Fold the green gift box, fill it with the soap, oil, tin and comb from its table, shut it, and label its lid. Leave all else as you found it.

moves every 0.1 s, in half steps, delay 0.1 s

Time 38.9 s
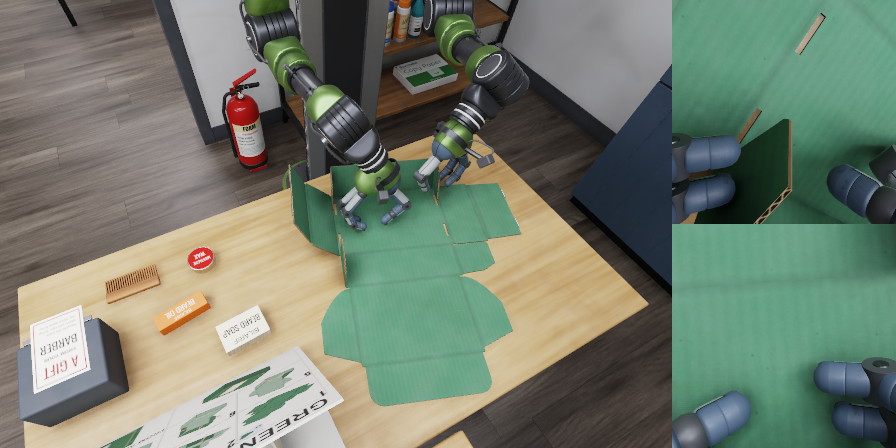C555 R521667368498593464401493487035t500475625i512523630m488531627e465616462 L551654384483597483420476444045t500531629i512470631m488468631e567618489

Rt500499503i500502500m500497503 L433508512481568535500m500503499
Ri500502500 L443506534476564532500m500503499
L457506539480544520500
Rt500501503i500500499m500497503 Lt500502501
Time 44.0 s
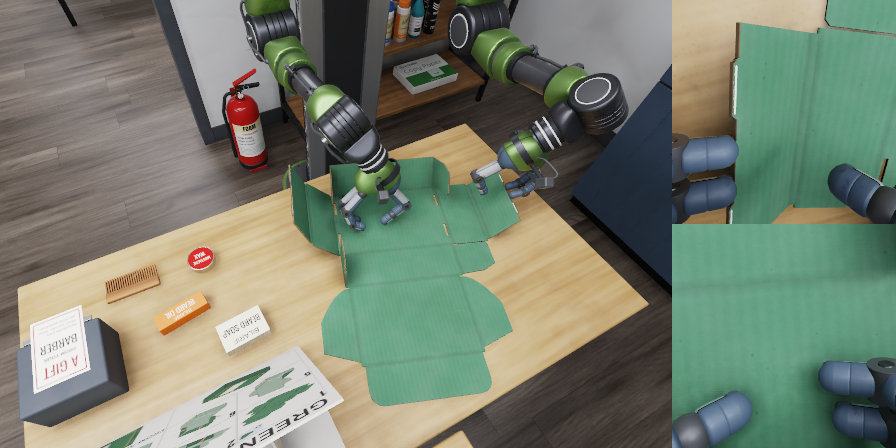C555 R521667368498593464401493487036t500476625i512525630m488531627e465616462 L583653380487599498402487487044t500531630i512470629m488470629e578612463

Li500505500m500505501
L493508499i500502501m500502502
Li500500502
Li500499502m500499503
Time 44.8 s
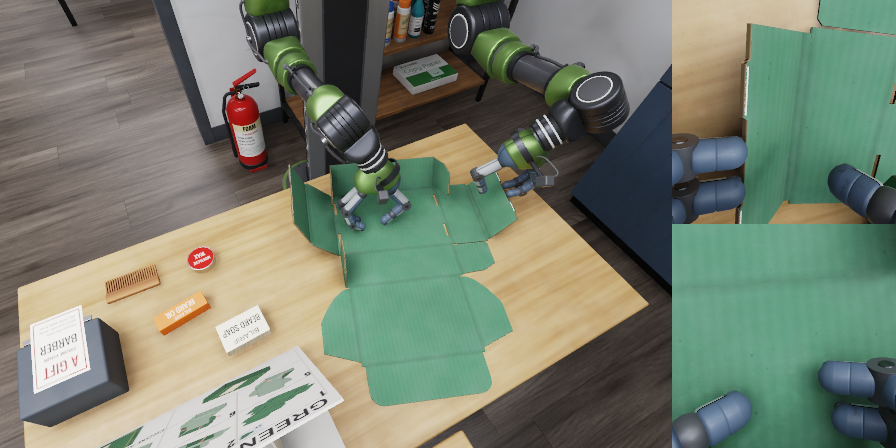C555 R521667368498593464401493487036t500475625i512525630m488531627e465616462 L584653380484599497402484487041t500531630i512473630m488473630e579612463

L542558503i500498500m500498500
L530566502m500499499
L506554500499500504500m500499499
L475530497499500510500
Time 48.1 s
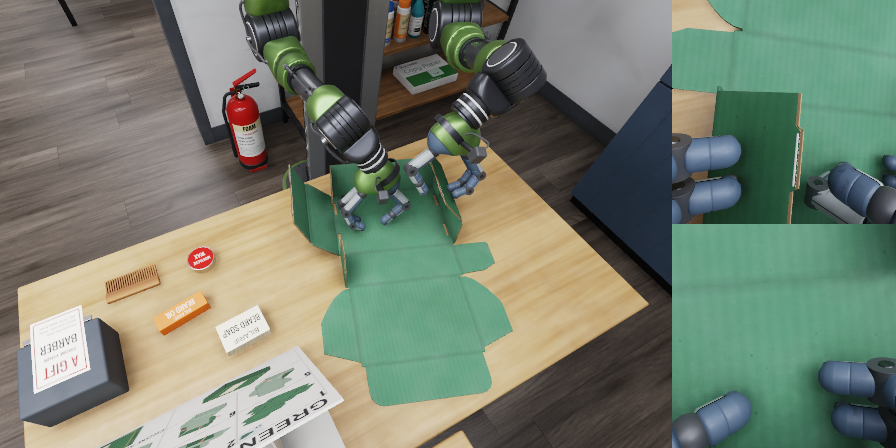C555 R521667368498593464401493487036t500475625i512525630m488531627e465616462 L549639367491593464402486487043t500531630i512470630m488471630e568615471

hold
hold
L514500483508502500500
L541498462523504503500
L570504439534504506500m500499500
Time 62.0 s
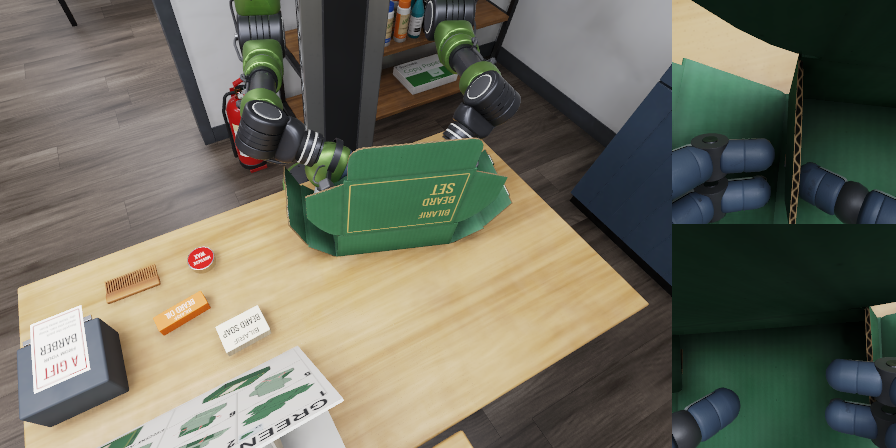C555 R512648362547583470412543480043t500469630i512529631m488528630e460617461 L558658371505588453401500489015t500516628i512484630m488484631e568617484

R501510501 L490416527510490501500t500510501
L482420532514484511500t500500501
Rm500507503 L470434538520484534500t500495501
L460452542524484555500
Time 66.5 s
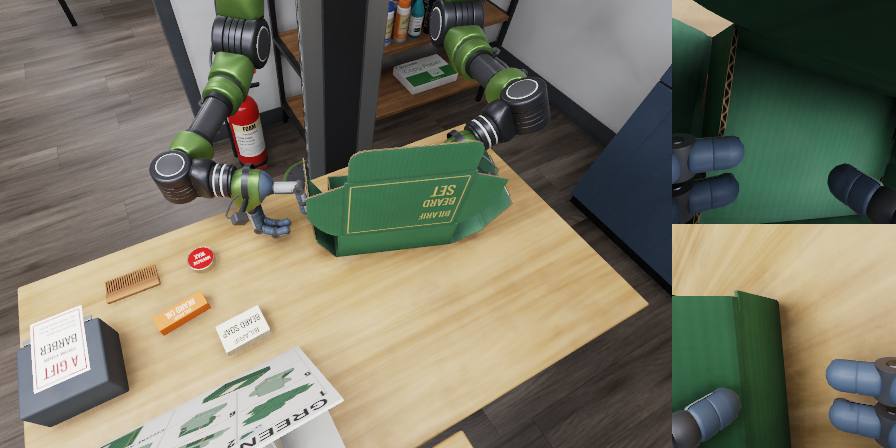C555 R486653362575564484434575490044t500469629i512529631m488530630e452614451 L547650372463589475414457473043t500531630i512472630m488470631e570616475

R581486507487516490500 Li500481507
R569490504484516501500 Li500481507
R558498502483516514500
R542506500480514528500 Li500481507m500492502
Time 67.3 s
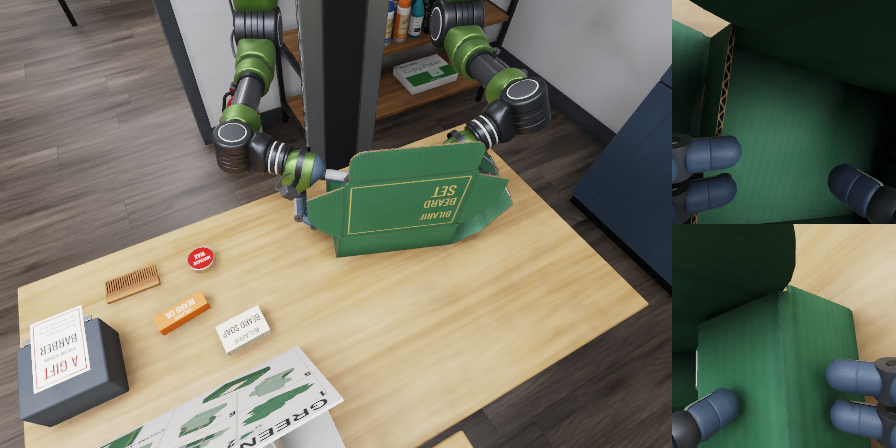C555 R504651363561568459423563487045t500468630i512529631m488531630e458617468 L547650372463589474414457473045t500531630i512471630m488468631e570616475

R511522494481508544500
R511520494481506544500i500498499
R509520494481504541500t500503499i500497499m500498500 Lm500494502
R509518494483504540500 Lm500494502
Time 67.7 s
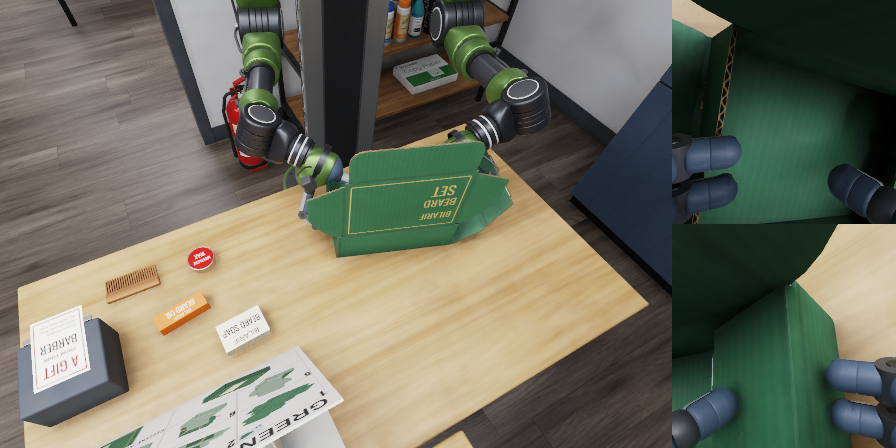C555 R505655362540576449409539486046t500467630i512529631m488531630e458618473 L548650372463589474414457473044t500531630i512470630m488469631e570616475

R506516494484504538500t500503498 Lm500495502
R506514494486502537500t500503499i500497500m500496500
R506514494486502534500t500503499m500496499
R506512494489500525500t500501500
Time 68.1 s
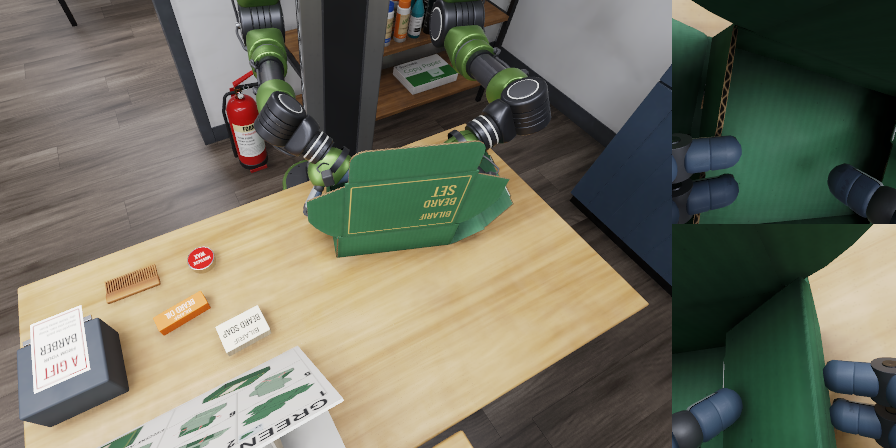C555 R506657361521578440402515485041t500470629i512527630m488530630e458618475 L548650372463589474414457473044t500531630i512470630m488470631e570616475

Ri500498500m500498500
Rt500499501m500499500
Rt500498501
Ri500498500 Lm500495502
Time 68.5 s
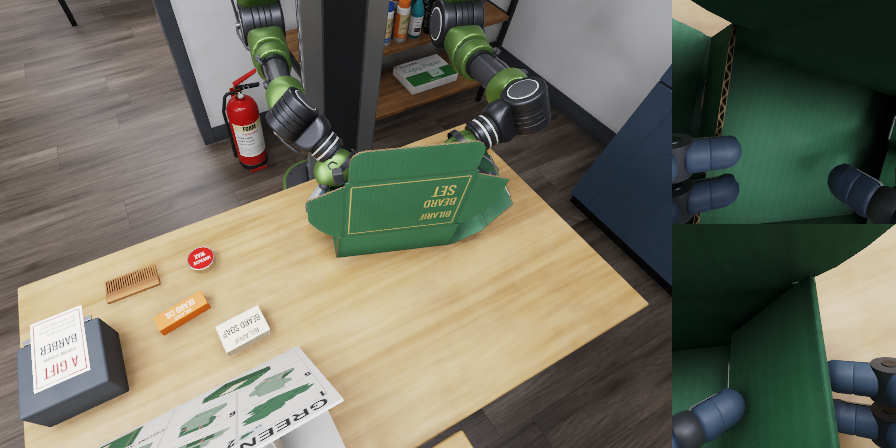C555 R506658361512576436401503485040t500471628i512527630m488528630e458618476 L548650372463589474414457473044t500531630i512471630m488470631e570616475

hold
Ri500499500m500500501
R503504497500500500500t500504499i500495499m500497500 L499524501
R500506494497500500500t500509497i500492497m500493498 L499512501i500481507
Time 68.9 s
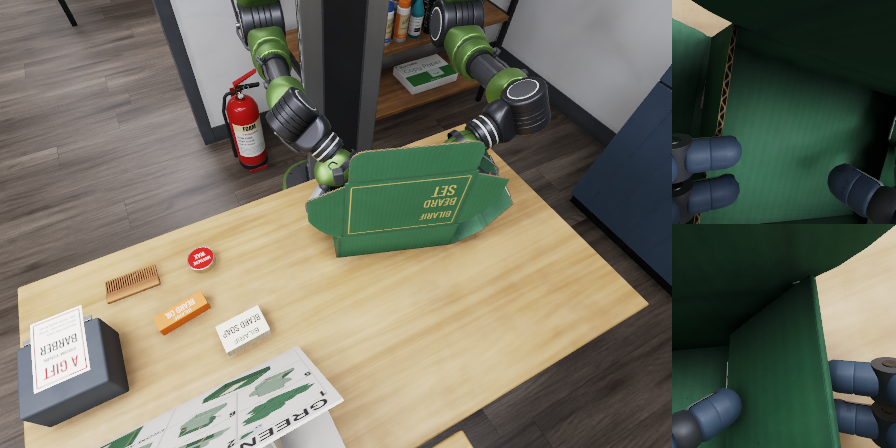C555 R506658361512576436401503485042t500470629i512528630m488529630e458618476 L548650372463589474414457473044t500531630i512471630m488470631e570616475

R496506493494500503500i500491497 L499504501i500481507
R494506494492500503500t500509497i500490497m500492497
R494506494492500503500t500507498i500491498m500493498 Lm500499500
R493504496490500501500t500507498i500491498m500493498 Li500488504m500502499
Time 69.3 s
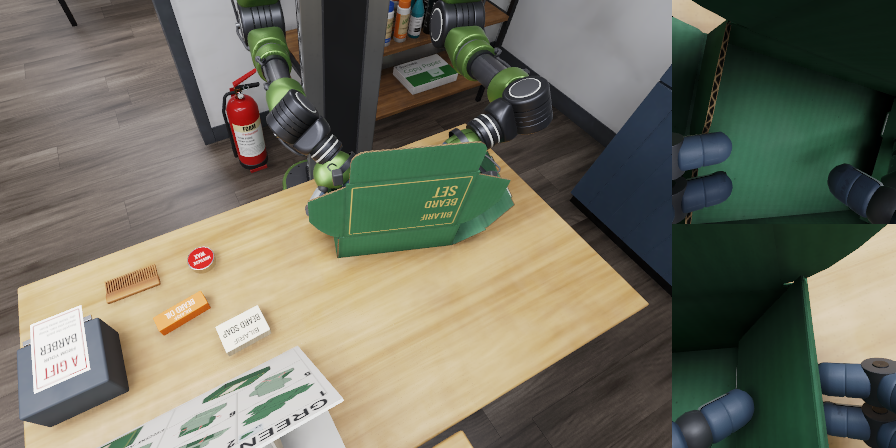C555 R505659360511574433401501485028t500477627i512522628m488523628e458618477 L548649372462589475414456473049t500531630i512465633m488465633e570616475

R492504497490500501500t500507498i500491498m500493499 L500512503i500490503m500504498
R492504497490500501500t500507498i500491498m500494499 Li500491503
R492504497490500504500t500507498i500491498m500494499 Li500493502m500503499
R490504496490500504500t500508498m500495500 Li500494502
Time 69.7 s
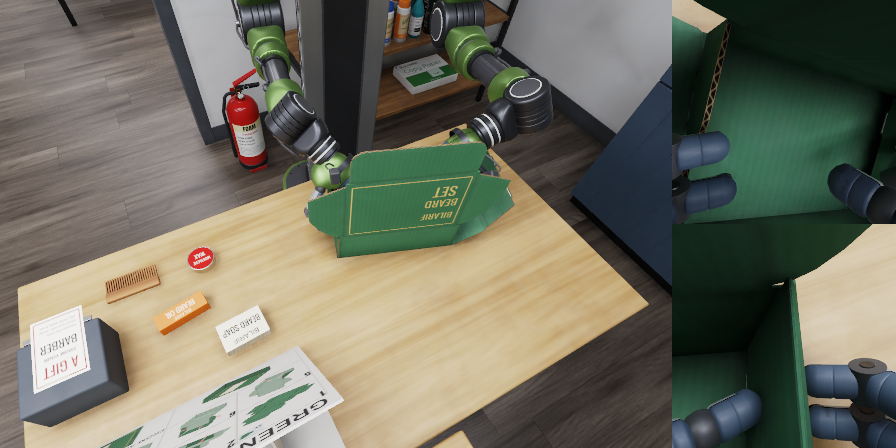C555 R503659359510570429401499485019t500481626i512516627m488517627e457618479 L548649372461589475415455473048t500531630i512464634m488469631e570616475

R490504496492500503500t500509497i500492498m500495500 Li500496502
Rt500510496i500491497m500495499 Li500497501
Rt500511495i500491497m500495499 Li500498501
Rt500512495m500495499 Li500498500
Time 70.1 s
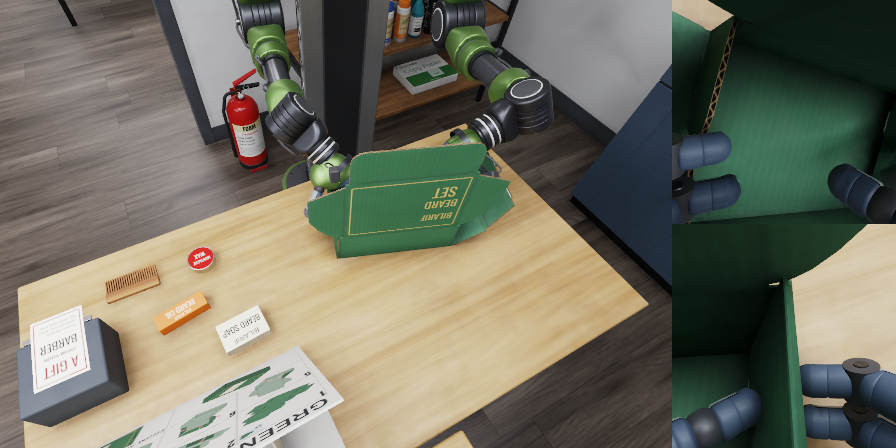C555 R503659359509567426401497485016t500481627i512514628m488514627e457618480 L548649372461589475415455473046t500531630i512465633m488471630e570616475

Rt500513494i500490496m500494498 Li500499500
Li500500499m500498501
Rt500514493i500489495m500493498 Li500501500
Li500501500
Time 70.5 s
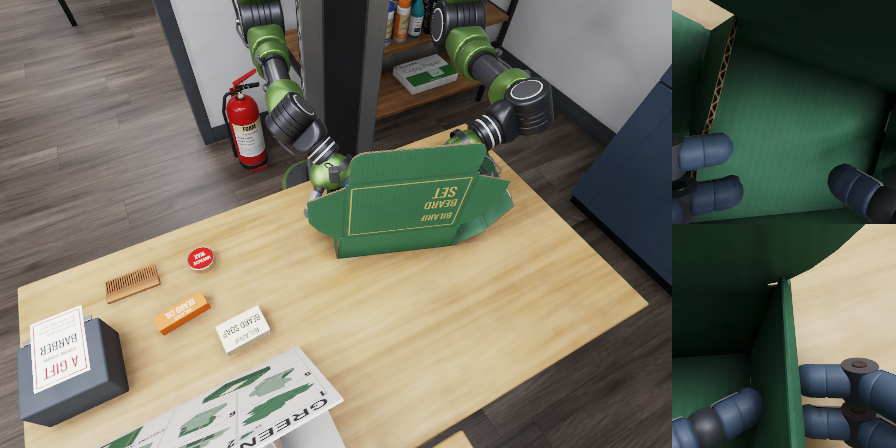C555 R502659359509567426401497485015t500482627i512514628m488513627e457618480 L548649372461589475415455473045t500531630i512466632m488472630e570616475

Li500502500m500496502
Rt500515492i500488494m500492497 Li500502499
Li500503499m500495502
Rt500516491i500487493m500491496
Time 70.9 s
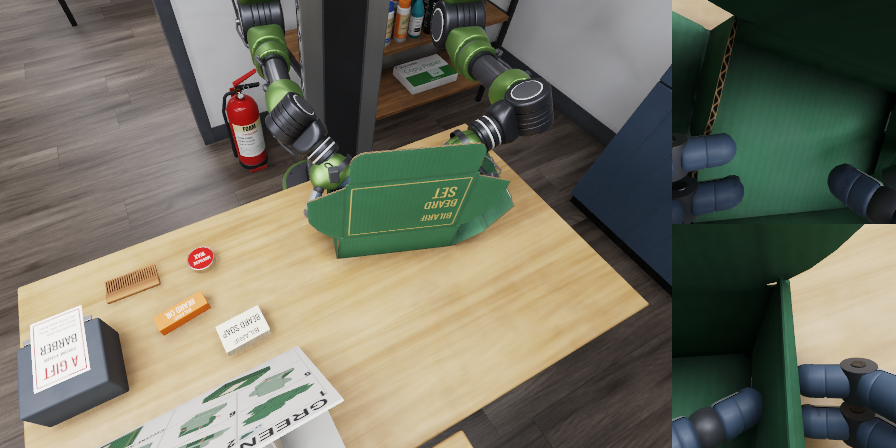C555 R502659359509567426401497485014t500482628i512513628m488513628e457618480 L548649372461589476415455473044t500531630i512468632m488472630e570616475

Li500502499m500494502
Rt500517490i500486493
R497510500 Lm500493503
R497516500500500503500
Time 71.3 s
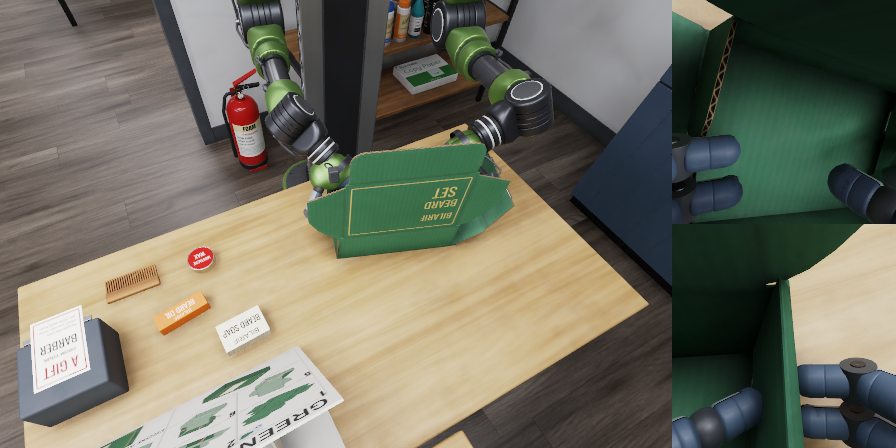C555 R502659359509567426401497485014t500482627i512513628m488513628e457618480 L548649372461589476415455473043t500531630i512470631m488472630e570616475

R496522501
R496526501500498503500
R496530501500498503500 Lm500494502
R494536503500498503500t500516490i500488495m500490496
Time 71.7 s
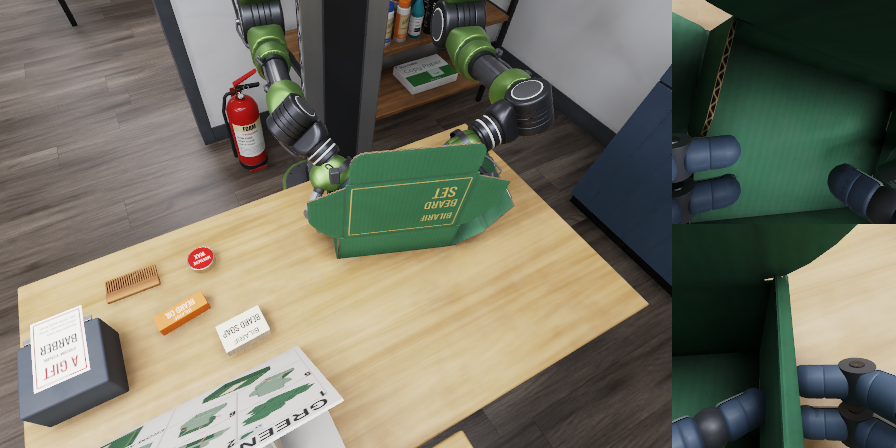C555 R502660359507566426401495486011t500485626i512512628m488512627e457618480 L548649372461589476415455473044t500531630i512470631m488470631e570616475

R494540503500498503500
R494544503t500515490i500487494
R494544503i500486495m500489496
R494542503496494499500
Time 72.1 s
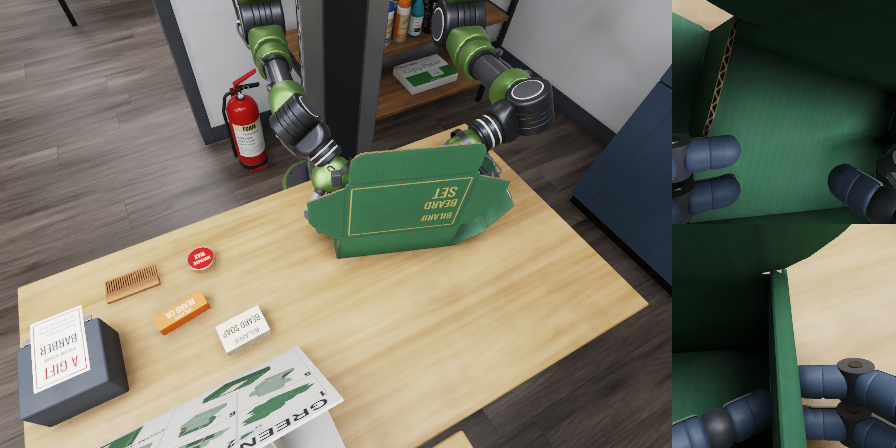C555 R502661359504568427401493488005t500489625i512512628m488511627e457618479 L548649372461589475415455474044t500531630i512470631m488470631e570616474

hold
Rt500513492i500486494m500489495
hold
R497540503493492496500
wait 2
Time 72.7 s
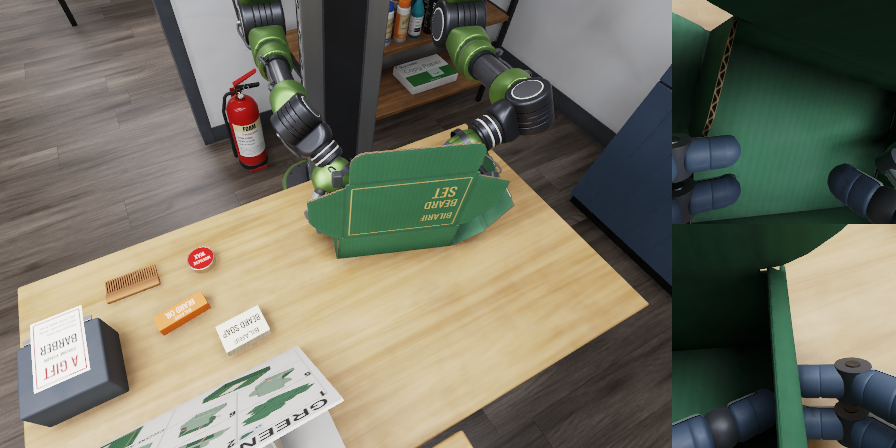C555 R502661359503569427401491488004t500490625i512511628m488510628e457618479 L548649372461588475415455474044t500531630i512470631m488470631e570616474

R500544503494492491500t500511492i500487494m500490495 L497508500
R501550501494494489500t500509495i500489496m500492497 L497506500
R501550501494494489500t500507496i500490497m500493498
Rt500506497i500491497m500494498
Rt500505497i500492497m500495498
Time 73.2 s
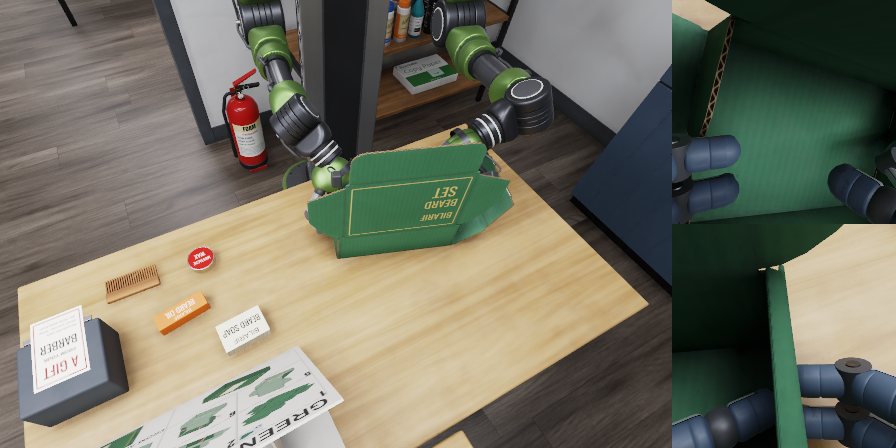C555 R502661359504568427401493488004t500490625i512511629m488511628e457618479 L548649373460588475415455474044t500531630i512470631m488470631e570616474

Rm500495498 Lm500495501
Rt500504498i500492497
Rm500495499
Ri500493497
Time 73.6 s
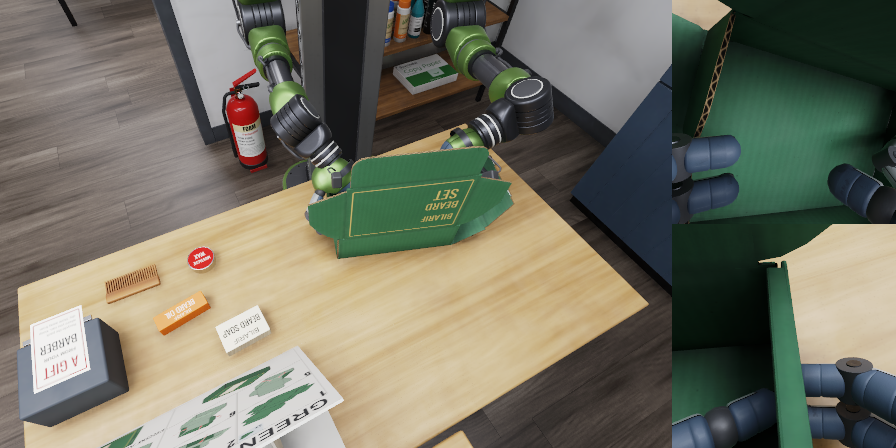C555 R502662359504569427401493488005t500490626i512512629m488511628e457618479 L548649373460588475415454474044t500531630i512470631m488470631e570616475

Lm500495500
Lm500496500
Rt500503499
Ri500493498
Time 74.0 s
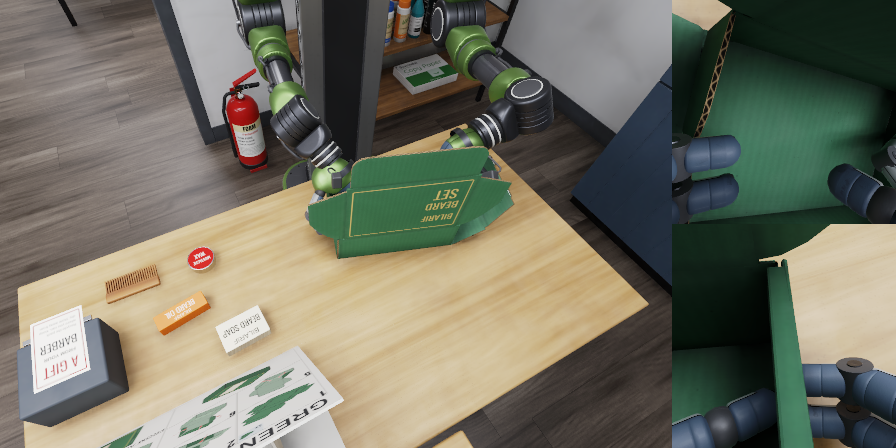C555 R502662359504569428401493488005t500490626i512512629m488511629e457618479 L548649373460588475415454474044t500531630i512470631m488469631e570616475

hold
Rm500496498
hold
L500498497
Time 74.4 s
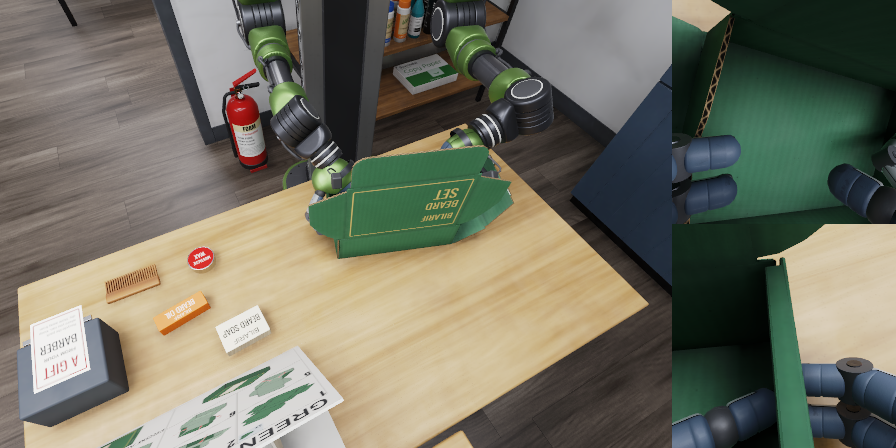C555 R502662359504569428401493488005t500490626i512512629m488511629e457618479 L548649373460588475415454474045t500531630i512470631m488469631e570616475

R500534500 L504470501m500498501
R501528499492492491500 L518438507496500499500m500499501
R503520500 L549416513486506497500m500501500
R504508499490492493500 L582412520477510500500m500502500
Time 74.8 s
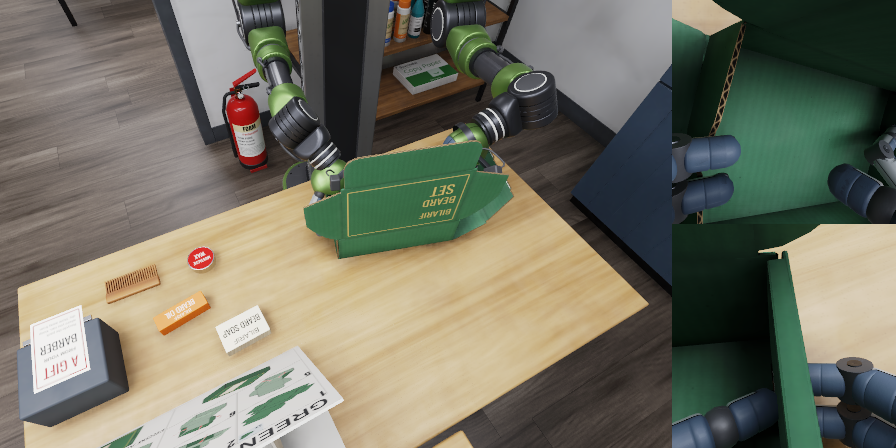C555 R502663359505570429401495488005t500490626i512512630m488512629e457618478 L549644373460588475415454474045t500531630i512471630m488467631e570616475

R501500501t500504499i500491497m500495499 L616426523477512506500
L634450525483510511500m500503499
R501502501t500504498 L646480522490508518500
L644508517497506525500
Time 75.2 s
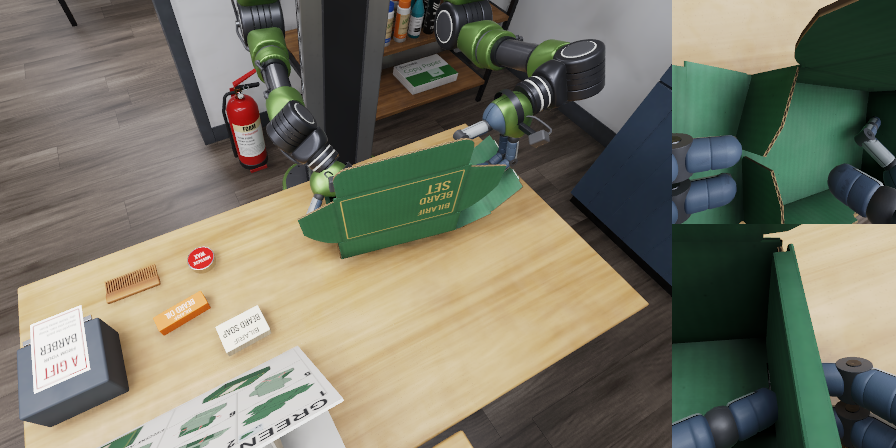C555 R502664358508569428401497486005t500490626i512512631m488511629e457618479 L566631376456584467415449484044t500531630i512470630m488469631e574616475

R500504500494498497500 L631546510501506530500
L609578505501506530500
L574600500500504525500
L537604497500502517500
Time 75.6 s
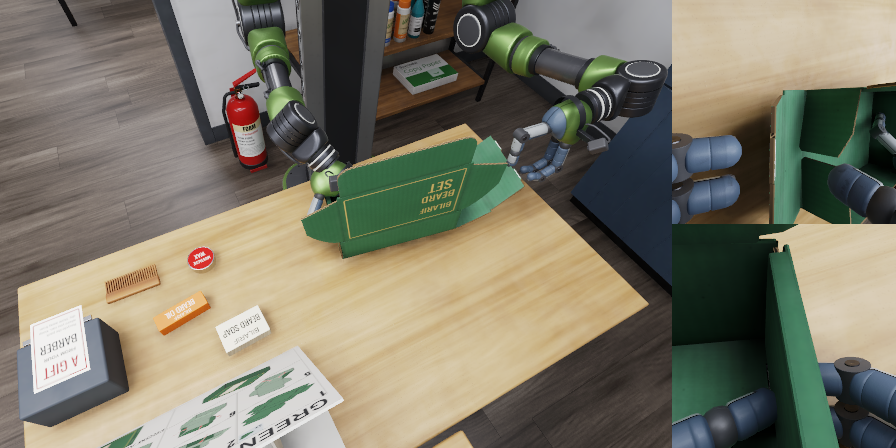C555 R503664358509568428401497485005t500489626i512511631m488510629e457618479 L589637378442574468424436488044t500531630i512470630m488470630e585613468

L494590494500500511500
L459566490499498507500
L431536487
L415514486496496504500
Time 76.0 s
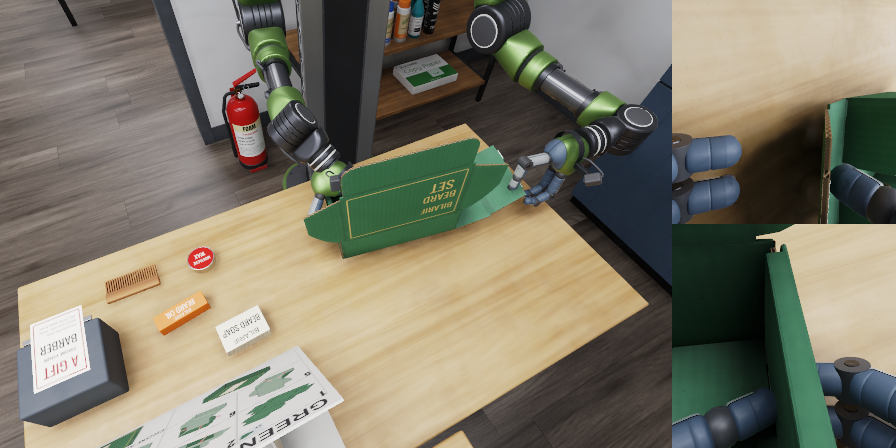C555 R503664358509568428401497485004t500489626i512511631m488511629e457618479 L591653377434568468431428489044t500531630i512470630m488470630e589611465

L408500484493494504500
L408492484490492507500
L410486486487488510500
L412482486486486511500
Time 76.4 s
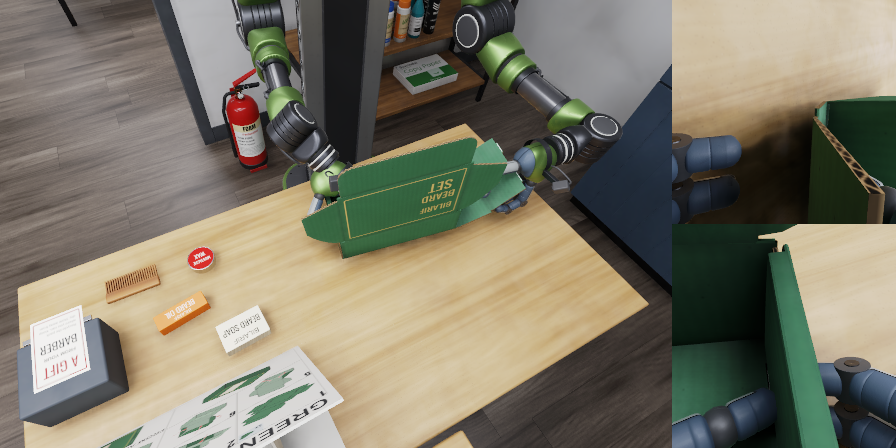C555 R503664358509568428401497485005t500489626i512511631m488510629e457618479 L576654374433565463433426490044t500531630i512470630m488470630e582613469

L417482487484484510500
L425484487484484504500
L438492488486484491500
Ri500492495m500494497 L449498489487484479500
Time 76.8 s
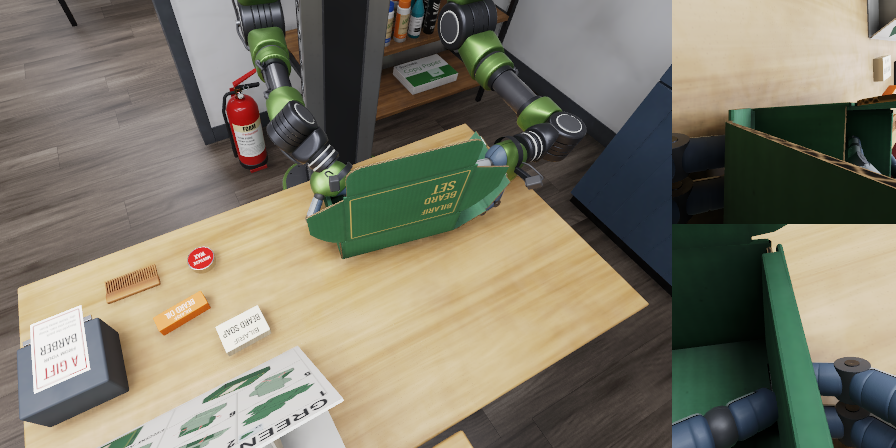C555 R502664358509568427401497485005t500490626i512511631m488512630e457618479 L562651371434558453438422490045t500531630i512468631m488469631e575616476

R500504503 L465506490490486465500
L476512493492488458500m500505500
Ri500493496m500493497 L484514493492488452500m500505500
L489516494492490452500m500506500
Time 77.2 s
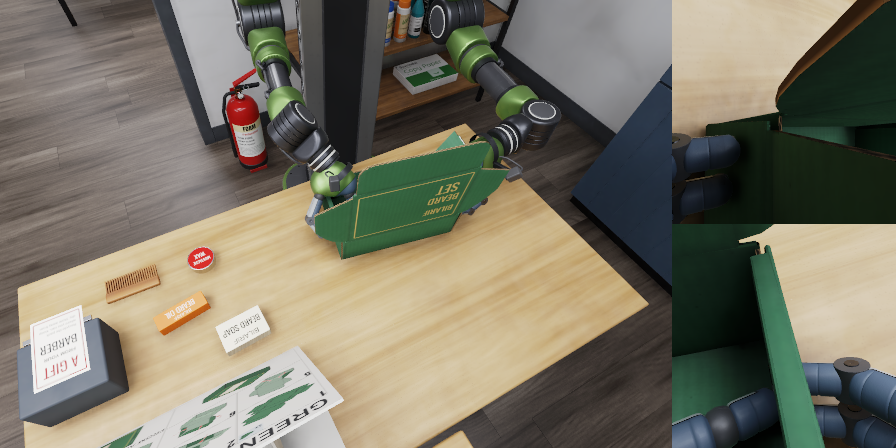C555 R502664358508568427401496486005t500490626i512511631m488512630e457618479 L556652369449566445426434489046t500531630i512470631m488467631e570617483

L490518496493490453500m500506500
L489524497493492453500
L489530497492494455500
L489534500489494455500m500503499
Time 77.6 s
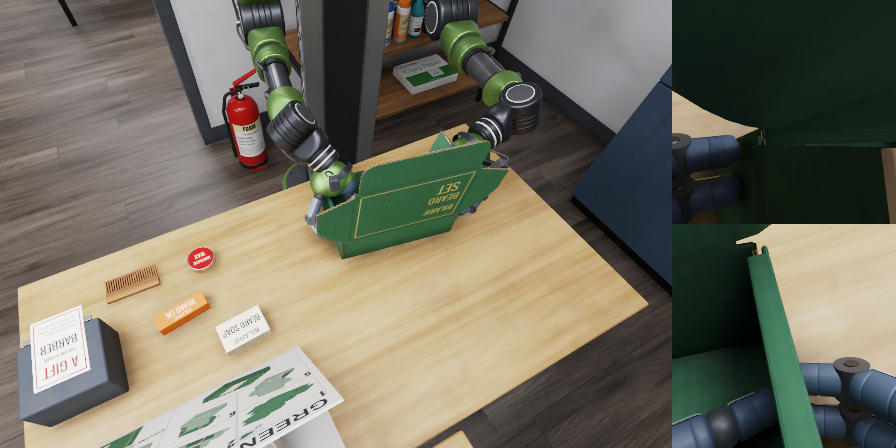C555 R502664358508568427401496486005t500490626i512511631m488512630e457618479 L555652368472576442411456486044t500531630i512470631m488471631e568617487

L490538501487496456500
L489542503485496456500m500502499
L490544504482500459500
L489542503480502463500m500505499
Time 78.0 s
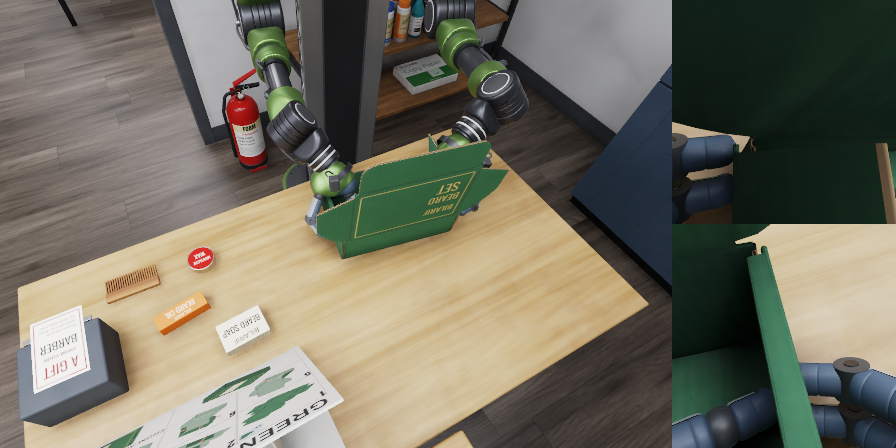C555 R502664358508568427401496486005t500490626i512511631m488512630e457618479 L555653366494582443403481482046t500531630i512467631m488468631e568617487

L487536504479504476500i500507500m500507499
Rt500503499m500492496 L486530506479506487500i500510499m500508499
Li500512499m500509499
Li500513498m500510498
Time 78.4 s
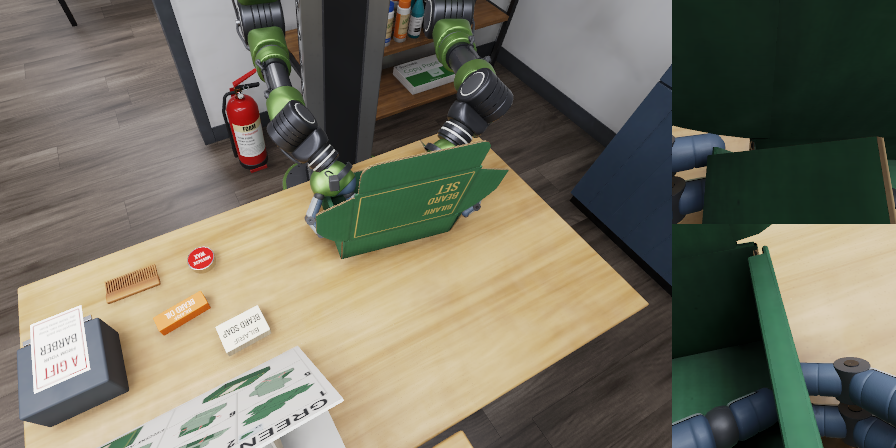C555 R502664358508568427401496486005t500490626i512511631m488512630e457618479 L556655366509582443402497481050t500531630i512462631m488466631e567618487

Li500515498
R500500500500500500500 Li500516497m500511498
Li500517497m500511498
Li500518496m500512498
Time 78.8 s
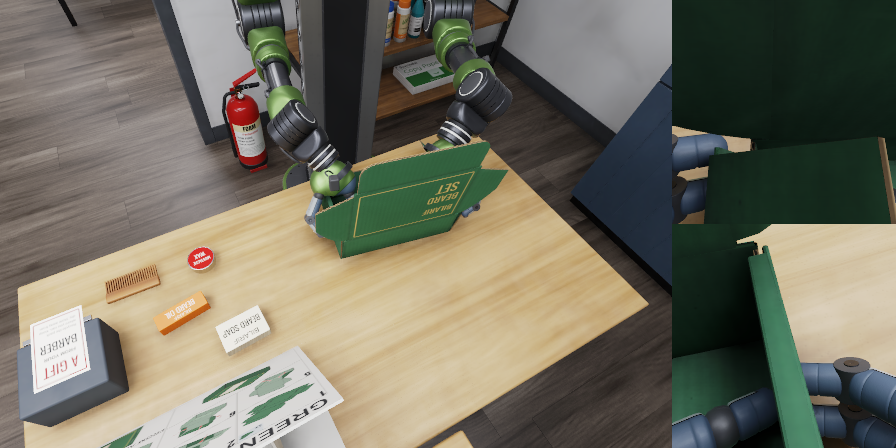C555 R502664359507568427401495486005t500490626i512511631m488512629e457618479 L556655366510582443402498481049t500531630i512463632m488467631e567618487

Li500518496
Li500519495m500512498
Rt500502499i500496498m500495498 Li500520494m500512497
Rt500501500i500499500m500499500 Li500520494m500512497
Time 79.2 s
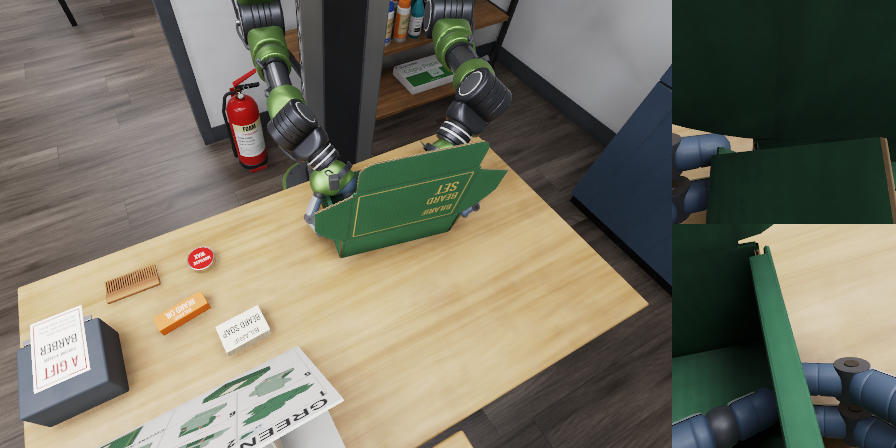C555 R502664359507568427401495487005t500490626i512511631m488512629e457618480 L556655366510582443402499481047t500531630i512465632m488468631e567618487

Rt500499500i500501500m500501500 Li500521493m500512497
R501500496t500497500i500502500m500502500 Li500521493
Rt500495500i500503500m500503500 Li500522492m500512496
Rt500493501i500506499m500505500 Lm500512496
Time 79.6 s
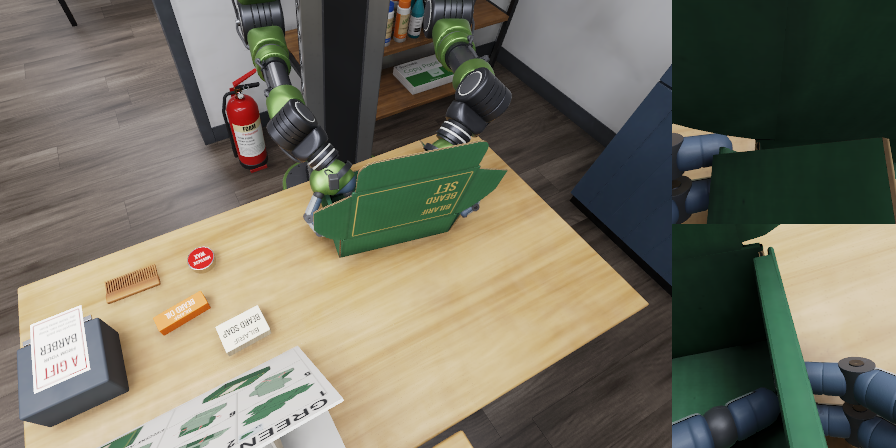C555 R502664359508568427401496486009t500488626i512514631m488515630e457618480 L556655366510581443402499481046t500531630i512466632m488469631e567618487

Rt500494502i500506499m500505500 Li500522491
Rt500495502i500506499m500504500 Li500522490
Rt500497502i500502500m500501500 Li500522490m500511496
Rm500499500
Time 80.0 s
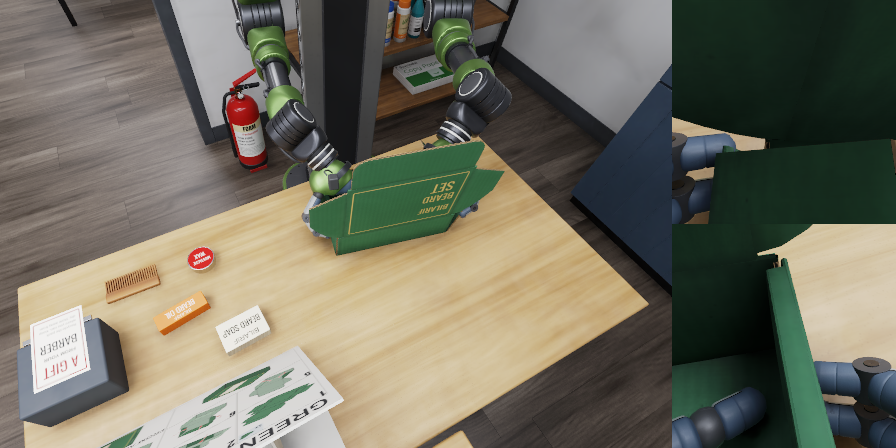C555 R502664359508568427401496485022t500482628i512520630m488520630e457618480 L556655366509581443402498481045t500531630i512467632m488471631e567618487

R501498496t500499501i500499500 Li500522489
R503490497497500497500i500499500 Lm500510496
R503484494497494497500 Li500523489
R503482494499486496500t500499500 Li500522488m500509496
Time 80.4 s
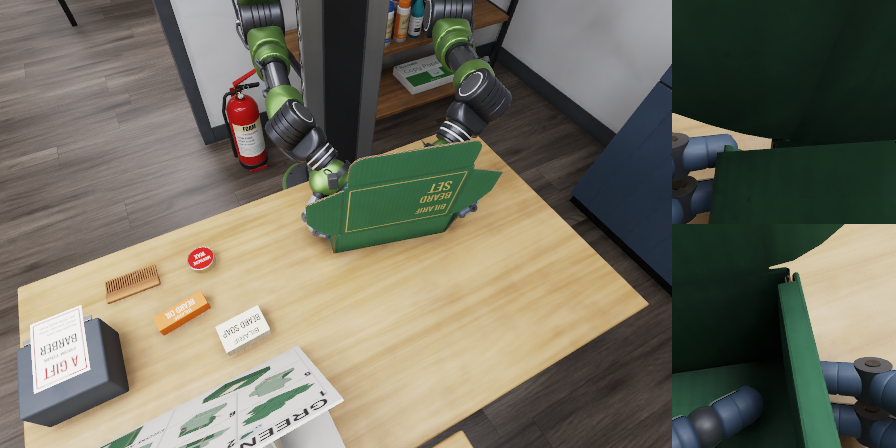C555 R502663359510567427401497485023t500481629i512520631m488521631e457618480 L556655366509581442402498482044t500531630i512468632m488472631e567618487

R504484493500480497500i500498500m500497500 Li500522488m500508496
R504490493500478497500
R503498494500480497500i500496499m500495499 Lm500507497
R501508496i500494498 Li500522487m500506497
